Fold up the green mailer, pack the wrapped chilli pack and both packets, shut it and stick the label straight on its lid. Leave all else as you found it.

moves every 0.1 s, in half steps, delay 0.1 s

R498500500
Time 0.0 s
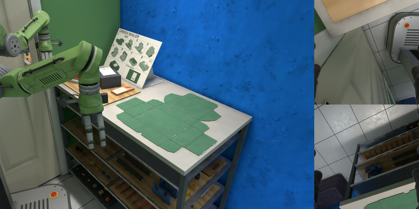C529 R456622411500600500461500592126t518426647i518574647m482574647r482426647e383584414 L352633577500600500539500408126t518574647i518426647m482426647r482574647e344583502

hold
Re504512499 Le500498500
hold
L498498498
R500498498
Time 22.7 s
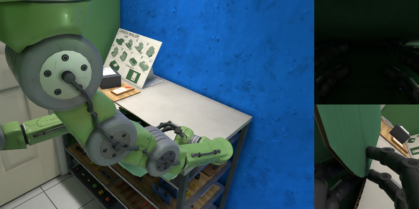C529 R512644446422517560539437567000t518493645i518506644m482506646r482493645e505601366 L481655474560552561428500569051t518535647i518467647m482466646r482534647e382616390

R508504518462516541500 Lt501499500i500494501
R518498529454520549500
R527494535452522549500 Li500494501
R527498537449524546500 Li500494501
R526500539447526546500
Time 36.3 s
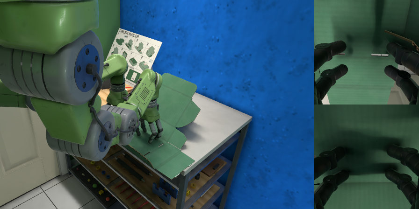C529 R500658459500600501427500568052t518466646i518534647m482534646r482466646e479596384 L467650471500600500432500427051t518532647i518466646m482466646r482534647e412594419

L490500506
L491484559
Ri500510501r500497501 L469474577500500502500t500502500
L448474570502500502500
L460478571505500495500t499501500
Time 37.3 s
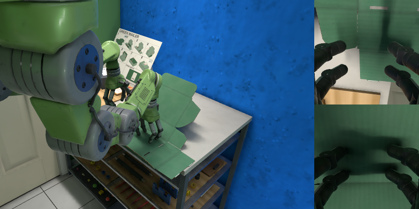C529 R500658459500600501427500568052t518466646i518534646m482534646r482466646e479596384 L465644501513599503432511427052t518534647i518466646m482466646r482534647e413588434

Rr500497502 L525542555490500506500
L509546524494502507500
Rr500497502 L492546492497502503500
L481534467502500498500
Ri500510502 L473512453508498493500
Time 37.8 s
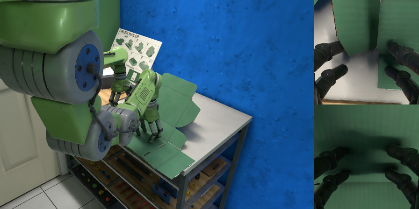C529 R500658459501600501427500568052t518466646i518534646m482534647r482466647e479596384 L467655508509600496431503427052t518534647i518466646m482466646r482534647e421579448

L473486445513498488500
L481468438515500487500
L499466432513500488500i500503500
L519472431508500490500
L537484434505500495500
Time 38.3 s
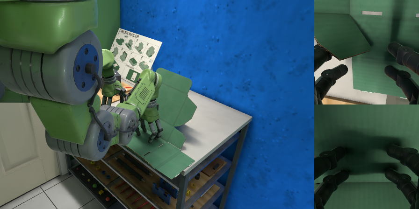C529 R500658459501600501427500568051t518466646i518534646m482534647r482466647e479596384 L463649493519598508434519427053t518534647i518465646m482466646r482534647e408594427

Ri500511502r500496501 L549498443i500502500
L559514456
L564526469
Rm500501500 L557532490
L534522503
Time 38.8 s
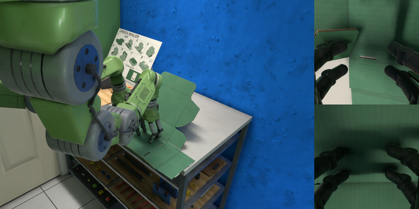C529 R500658459500600501427500568052t518466646i518534647m482534647r482466647e479596384 L477651481520598509434521428051t518534647i518467646m482466646r482534647e411596420

L488494508
L452472512i500499501
L439470527i500498501
L445474547
L461476565i500499500
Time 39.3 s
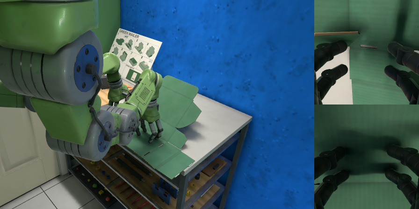C529 R500658459500600501427500568052t518466646i518534647m482534647r482466647e479596384 L470648486521597510434521428051t518534647i518467647m482466646r482534647e409595421

R498510489r500495501 L482468572
R498478479 L508454567
R503446468498508500500 L526448541502512502500
R511426459500524498500i500498500r500501500 L527464488507540508500
R516430444500544500500i500492499m500499500r500503499 L522484447510564512500
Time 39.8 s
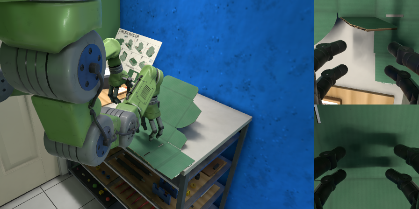C529 R501651455500600500430500571061t518466646i518544648m482534647r482462648e478596381 L470638501520598508429520433052t518534647i518466647m482466646r482534647e413587433

R525440434500562500500i500491498r500504499 L521494433509572514500
R530454427498572502500 L523498433507574516500
R529466424498576502500 L524500438507574516500
R523476423498578502500 L523502442505574513500
R514486419498578502500 L523502444501574513500
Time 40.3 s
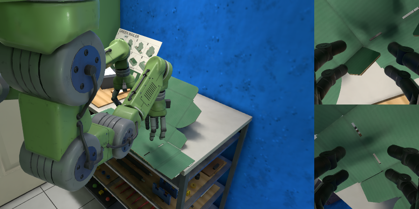C529 R507638437500600500482500598052t518466646i518535646m482534647r482466647e478593369 L476637484511599505401511495052t518534647i518466647m482466646r482534647e416588427

R504496415498576500500 L522508445499574512500
R495504411498576500500e476504431 L522520456499574512500
R492512408498578500500e473506428 L519534467500570510500
R492516408498578502500e469504428 L521546480498558508500e512508501
R492512425500564502500 L521554488499542506500
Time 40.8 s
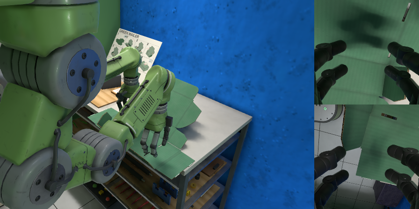C529 R507639414500600500550500587052t518466646i518535646m482534647r482466647e473593350 L482643473502600501418501558052t518534647i518466647m482466646r482534647e421590423

R495506458500536500500 L520560492
R499502487498512500500 L516556493500506500500
L509544498
R498498500 L502534498500498498500
L498528500
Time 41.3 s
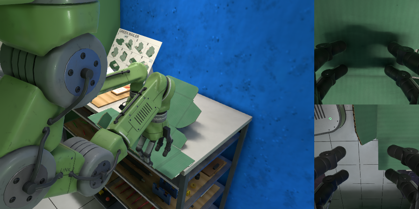C529 R507640407500600500568500573052t518466646i518535646m482534647r482466647e469593342 L486657472499600500428500569052t518534647i518466647m482466646r482534647e426592424

L497524497
hold
hold
hold
Lm500500501
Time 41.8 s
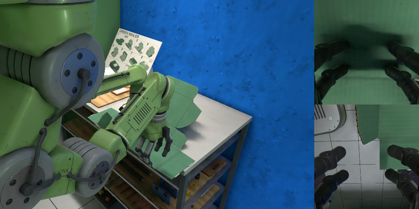C529 R506640406500600500568500573052t518466646i518535646m482534647r482466647e469592342 L487658472500600500427500569052t518535646i518467646m482466646r482535646e426592424

Lt501499500i500499501r500499501
R500502502
R503528507
R507562514
R513570523
R517558532502500498500
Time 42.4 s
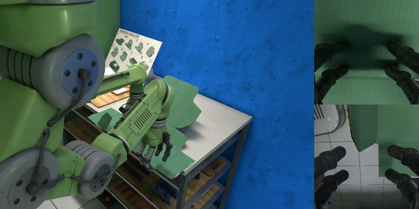C529 R507648408499600499568501573052t518466646i518535646m482534647r482466647e469595343 L487658472501600501427500569052t519534646i518466646m482466646r482535646e426592424

R524528540 Li500498501r500498501
R528496549 Lt499499500
R526476557t500500501 Lt499499501
R519470562 Li500498502
R504472566
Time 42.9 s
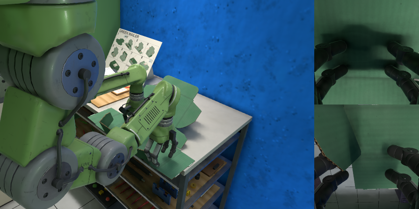C529 R514651420500600500569500573053t518465647i518535646m482534647r482466647e475596353 L487658472501600501427500569051t518534647i518466646m482466647r482534646e426592424

R487478567
R468486561
R455496554
R448508542 Lm500501500
R442516530t500501499 Lt500500499
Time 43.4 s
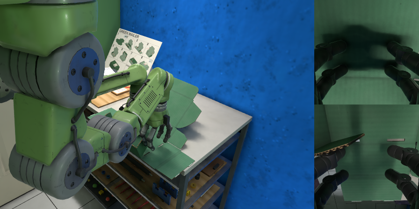C529 R507647436500600500568500573053t518466647i518535646m482534647r482466647e478592365 L487658472500600500427500569051t518533647i518466647m482466647r482534647e426592424

R440522511 L495524497
R450522495 Li500497501
R494504490
R546482494t500499500e517500506 Le498506498
R570472481
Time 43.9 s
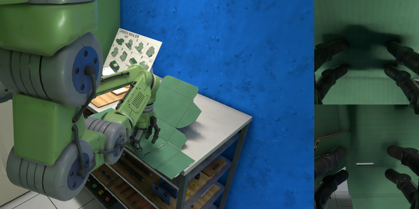C529 R498650437500600500569499573051t518467646i518535646m482534647r482466647e474593364 L487658472501600500427500569051t518533646i518466646m482466647r482534646e426592424

R568476460
R566480459502500498500
R567484476507500497500
R574490508511500496500
R581494542515500495500
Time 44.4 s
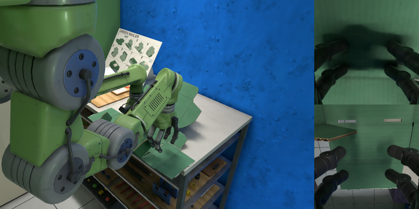C529 R517644430501600504569496573052t518467646i518535646m482534647r482466647e479593361 L487658472501600500427500569051t518533646i518466646m482466647r482534646e426592424

R584502557515500497500 Lm500502500
R584510557513500499500
R577532550501500506500
R568554537489500514500
R532556513487500512500
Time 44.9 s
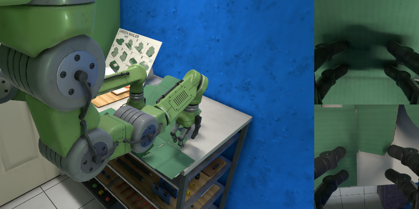C529 R538649443498599510569494572052t518467646i518535646m482534647r482466647e492590373 L487658472501600501427500569051t518533646i518466646m482466647r482534646e426592424

R488546489495500505500
R459524471503500497500
R450498465510500490500 Li500497502r500499502
R445478472515502487500e435544431 Le500504500
R441468481516502485500i500498500
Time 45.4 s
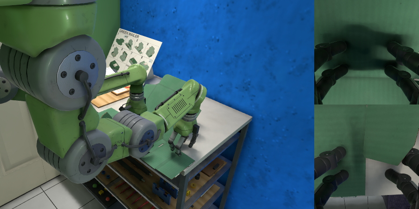C529 R533654438498599511569493572054t518467646i518537646m482534647r482466647e491592371 L487658472501600501427500569051t518533646i518466646m482466647r482534647e426592424

R437468498513500487500 Lm500500501
R435470516510500490500i500497500 Lm500499500r500499501
R440482532506500493500
R443494543
R452510551 Lm500499500
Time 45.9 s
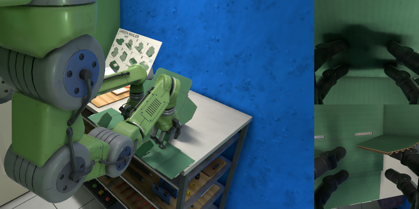C529 R518647441509597521568479570052t518467646i518534647m482534647r482466647e478598360 L487658472501600501427500569051t518533646i518466647m482467647r482534647e426592424

R463522557
R480532555
R496534546
R507510508
R514476464 Lr500500501
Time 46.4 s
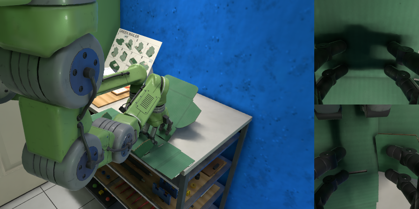C529 R511654454508598520568480570050t518467646i518533646m482534647r482466647e478597369 L487658472501600500427500569052t518533646i518466647m482466647r482533647e426592424

R527466442i500501501
R545470444
R564476461i500501500
R577474478
R572462499 Lr500501500
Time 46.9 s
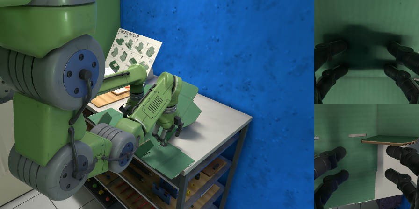C529 R522646442508597521568479570051t518467646i518533647m482534647r482466647e479596362 L487658472501600500427500569051t518533646i518466647m482466647r482534647e426592424

R558448515500500500500
R536438494
R515436460 Lr500500501
R503456458
R498482479
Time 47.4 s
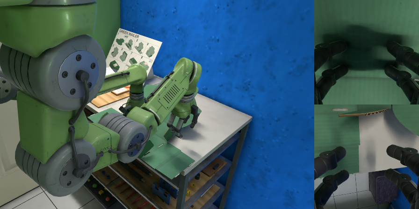C529 R533631438508597522568478570051t518467646i518534647m482534647r482466647e485590364 L487658472501600500427501569051t518533646i518466646m482466647r482534646e426592424

hold
hold
hold
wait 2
R500502500
Li500496501
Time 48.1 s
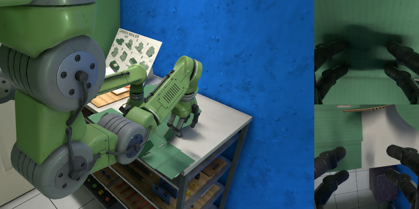C529 R533630436508597521568479570051t518467646i518534647m482534647r482466647e485590363 L487658472501600500427501569051t518533646i518466646m482466647r482534646e426592424

hold
Lr500500502
Li500496502
L495524497
B499501499
R500502502 L496524499 B498503496
L496524501498496502500 B497506494
L497524503498494502500 B496508491
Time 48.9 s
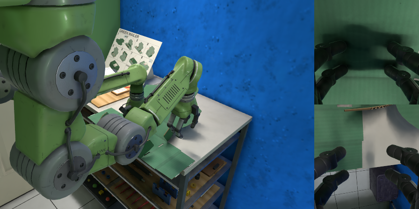C529 R533630435508597521568479570051t518467646i518534647m482534647r482466647e484590362 L487658472500600501427500569051t518533646i518466646m482466647r482534647e426592424

L497524505 B495510490
L497524505500494500500 B495511488
L497524505500494500500 B495512487
L496524507498494502500 B494513485
L498524508498492502500 B493514485
